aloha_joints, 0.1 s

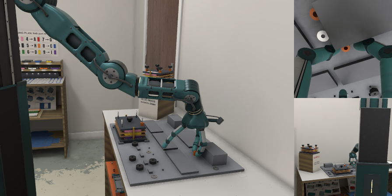R joints -8 40 47 32 -67 114, 613 115 28, 1 -7 -100, -42 -91 6, 85, tips 0 -14 153, 25 15 153, -94 54 139. Torso joints 715. Base. Camera 567 -718 425, -16 96 -24, 98 17 3
[-0.132, 0.702, 0.815, 0.559, -1.177, 1.994, 0.57, 0.000, -0.014, 0.153, 0.025, 0.015, 0.153, -0.094, 0.054, 0.139, 0.715, 0.000, 0.000, 0.000]

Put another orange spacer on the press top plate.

[-0.132, 0.702, 0.816, 0.560, -1.177, 1.994, 0.56, 0.000, -0.014, 0.153, 0.023, 0.014, 0.154, -0.094, 0.054, 0.139, 0.715, 0.000, 0.000, 0.000]
